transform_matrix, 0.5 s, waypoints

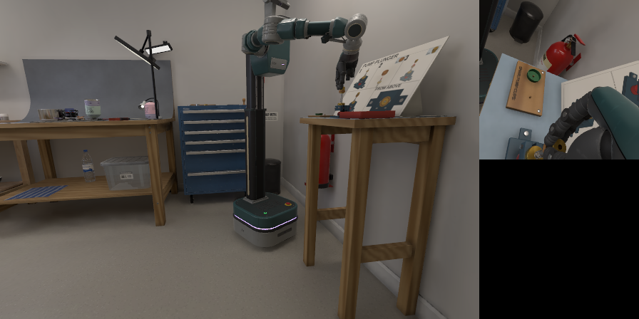R 588 -105 990, -1 -1 -100, -65 76 -1, 5, tips 17 35 124, 23 48 124, 7 61 125, -10 42 56, -22 42 51. Base. Camera 1120 -1039 884, -79 58 -20, 59 80 -2
matrix: -0.756 -0.655 -0.005 0.588 -0.655 0.756 -0.013 -0.105 0.012 -0.006 -1.000 0.990; gripper: 0.005; thumb: 0.017 0.035 0.124; index: 0.023 0.048 0.124; middle: 0.007 0.061 0.125; ring: -0.010 0.042 0.056; little: -0.022 0.042 0.051
base: 0.000 0.000 0.000

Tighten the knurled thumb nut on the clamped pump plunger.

matrix: -0.946 0.325 0.009 0.590 0.325 0.946 0.006 -0.098 -0.006 0.009 -1.000 0.992; gripper: 0.000; thumb: 0.012 0.050 0.119; index: 0.022 0.047 0.123; middle: 0.006 0.051 0.122; ring: -0.010 0.043 0.056; little: -0.021 0.041 0.052
base: 0.000 0.000 0.001
